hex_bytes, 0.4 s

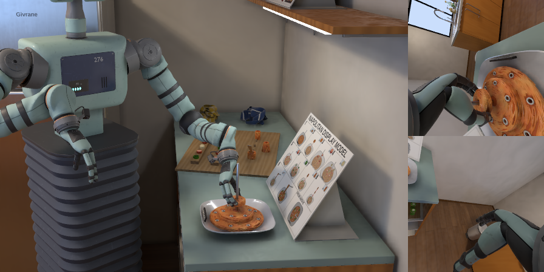R -304 502 1199, 0 100 0, 64 0 -77, 81, tips 13 -10 103, 18 89 104, 3 90 105. L 99 670 1398, 44 88 -16, 35 0 94, 47, tips 13 -9 104, 17 -68 105, 3 -69 105. Base. Camera 752, 0 32 95, 100 0 0

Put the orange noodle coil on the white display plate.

8008008008008008000008008008008008008008008008008767FB8ED80080080099C800800800800800800800800800800800800
